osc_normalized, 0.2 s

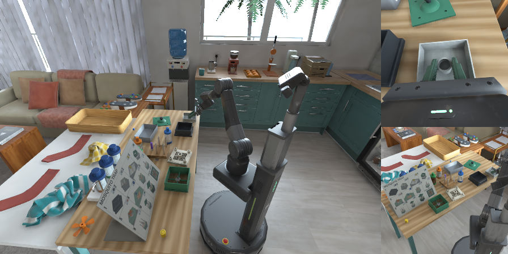R 698 -107 39, 51 56 -65, 74 -67 0, 32. Base. Camera -425 845 876, 64 -55 -55, -65 -76 0

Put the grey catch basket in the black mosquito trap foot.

[-0.017, 0.023, 0.179, 0.000, 0.000, 0.000, 0.50, 0.000, 0.000, 0.000]
